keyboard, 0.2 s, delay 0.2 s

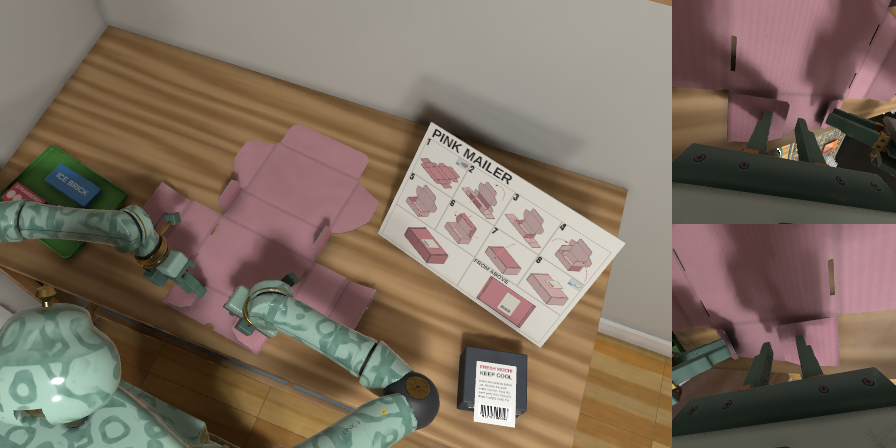R -195 1244 410, -38 90 20, 79 43 -44, 33. L -302 1236 468, 43 87 -24, 76 -50 -42, 33. Base. Camera 2100, 0 89 45, 100 0 0

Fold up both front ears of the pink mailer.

R> d17 r4 s9 i4 e1 l11 L> r32 w12 i4 j7 z32
